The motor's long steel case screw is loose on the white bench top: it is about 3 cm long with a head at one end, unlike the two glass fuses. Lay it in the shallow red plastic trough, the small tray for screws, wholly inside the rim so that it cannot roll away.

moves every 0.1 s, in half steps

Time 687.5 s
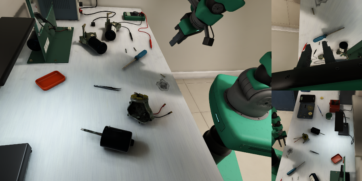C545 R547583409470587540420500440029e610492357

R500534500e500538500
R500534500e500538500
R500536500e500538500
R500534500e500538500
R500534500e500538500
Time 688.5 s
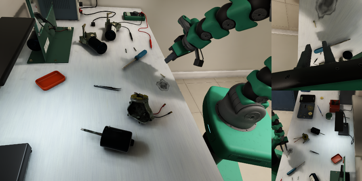C545 R547605409470587540420500440029e610513357

R502538499e500540500
R500534500e501538502
R500534500e501538502
R500536500e500540500
R500538500e500540500
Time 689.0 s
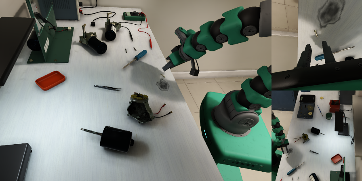C545 R547616409470587540420500440029e610524357

R501536502e500540500
R501528502e504536499
R500516500e504526501
R502508499e502514499
R502502499e500504500
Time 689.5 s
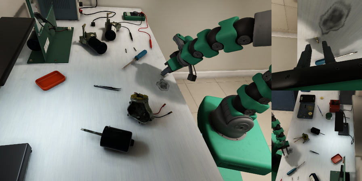C545 R547621409470587540420500440029e611532357

hold
hold
hold
R499502502
R495504505
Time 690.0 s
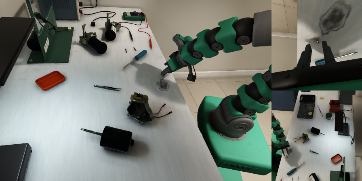C545 R547622409470587540420500440029e611532357

R496504507
R496504507
R493506506
R493506506
R495506505
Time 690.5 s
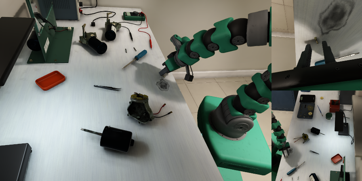C545 R546623411470587540420500440029e608533358

R495506505
R493506506502500499500
R495506505
R497508503
R500508500
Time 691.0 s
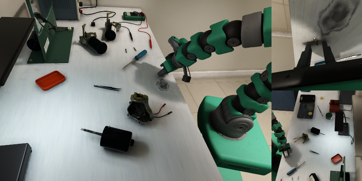C545 R544626412470586541420500440029e605534359

R502508499
R502508499
R500498500
hold
hold
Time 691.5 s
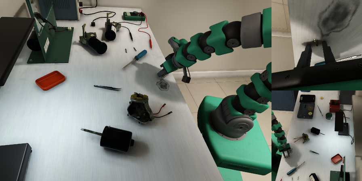C545 R544626412470586541420500440029e605534359

hold
hold
hold
R502498499500500500472
hold
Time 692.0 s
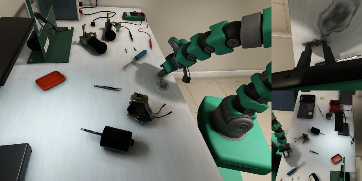C545 R544626412470586541420500440029e605534359

hold
hold
hold
hold
hold
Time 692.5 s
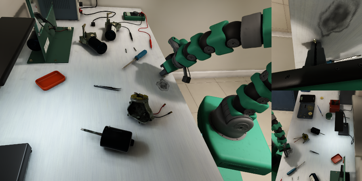C545 R544626412470586541420500440003e605534359

hold
R487480499500496500500
R472464495500492500500
R447460487500486500500
R423460484499480502500
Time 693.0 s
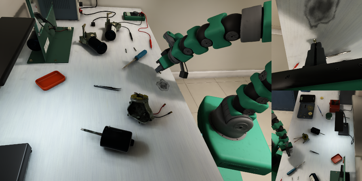C545 R535619410468587538425501434003e603531360

R407464480499476502500
R399472478501474504500
R390478476501472504500
R389480474499472504500
R390488476499472504500
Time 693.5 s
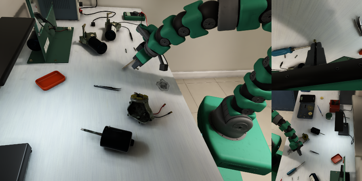C545 R507613404459586529443500418003e587529367

R390488476500472506500
R392494476499474504500
R391492474499474504500
R391498474499472504500
R391500474499472504500
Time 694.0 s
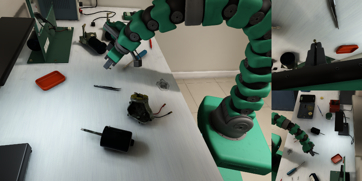C545 R477612398451586517466500406003e567533376

R389500474500472506500
R391502474500472506500
R393504473499472504500
R391508474501472504500
R393512473500474506500
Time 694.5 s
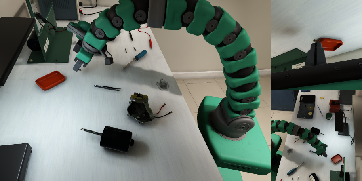C545 R447613391447585505491500400003e543544383

R398514474500476506500
R404516476500476506500
R415520477501478504500
R431522483501482504500
R448528485499484504500
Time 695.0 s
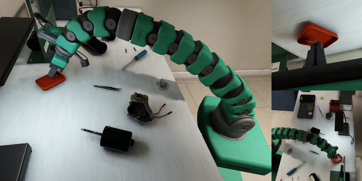C545 R424619386445584494511500401003e522563384

R468518490499490504500
R488508495
hold
R502498499
hold
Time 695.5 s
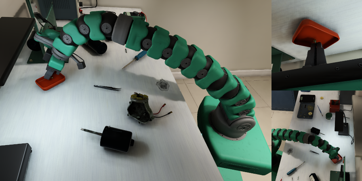C545 R422622386445583492514500401003e518568384

R503500497
R505502496
R505504496
R506504498
R506506498
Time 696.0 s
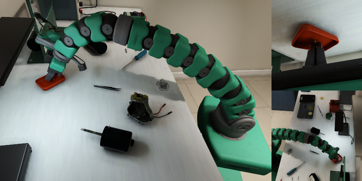C545 R423623385445583492514500401003e519567384

R504508499
R502510499
R502510499
R502496499
hold
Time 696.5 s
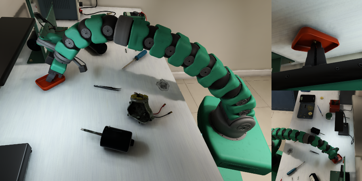C545 R423624385445583492514500401003e519567384

R500496500
hold
hold
hold
R502496499500500500513
hold
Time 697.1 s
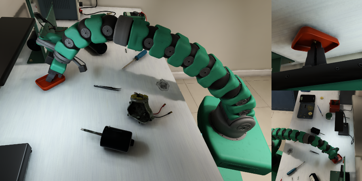C545 R423624385445583492514500401013e519567384

hold
R500496500
R502492499
R504476501
R513458503
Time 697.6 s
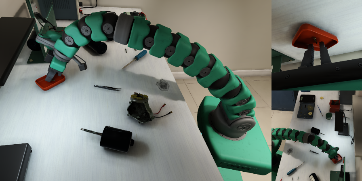C545 R423621385445583492514500401016e520567384

R535448505
R554448508
R558458509
R552476507
R528486503
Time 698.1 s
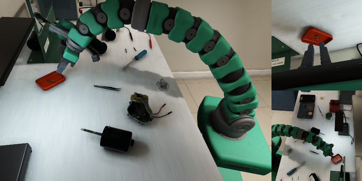C545 R435612387444583492514500401016e532552386

R508494500
hold
hold
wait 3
R501494502
hold
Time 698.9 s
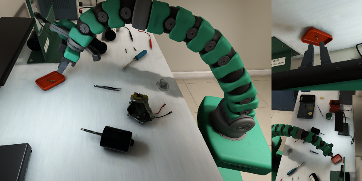C545 R436611387445583492514500401016e533552386

hold
hold
hold
hold
hold
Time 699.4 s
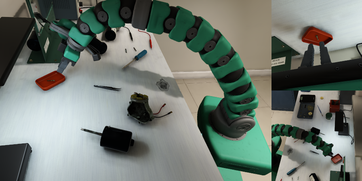C545 R436611387445583492514500401016e533552386

hold
hold
hold
hold
hold
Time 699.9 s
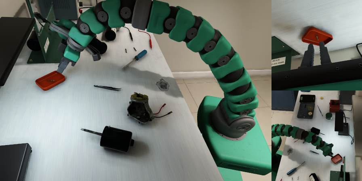C545 R436611387445583492514500401016e533552386

done
